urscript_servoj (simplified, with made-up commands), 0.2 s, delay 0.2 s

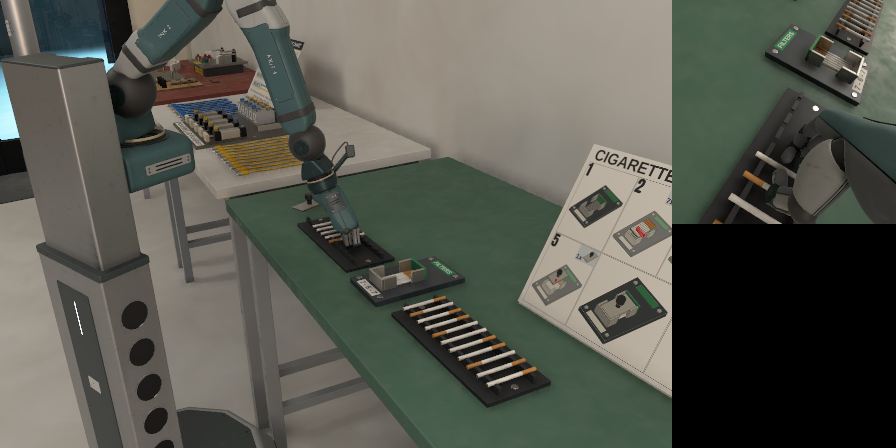R joints 65 43 121 -2 59, 287 -401 16, 45 26 -85, -38 -81 -45, 4, tips 18 33 106, 18 61 108, 7 43 74. Torso joints 744. Base. Camera -686 -1253 590, 68 62 -38, 66 -75 -6
servoj([1.1354, 0.7440, 2.1171, -0.0323, 1.0339])
rq_move(245)
set_thumb([0.018, 0.033, 0.106])
set_index([0.018, 0.061, 0.108])
set_middle([0.007, 0.043, 0.074])
set_torso([0.744])
set_base([0.000, 0.000, 0.0000])

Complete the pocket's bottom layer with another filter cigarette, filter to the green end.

servoj([1.1329, 0.7462, 2.1166, -0.0340, 1.0365])
rq_move(255)
set_thumb([0.018, 0.037, 0.106])
set_index([0.019, 0.055, 0.108])
set_middle([0.007, 0.044, 0.074])
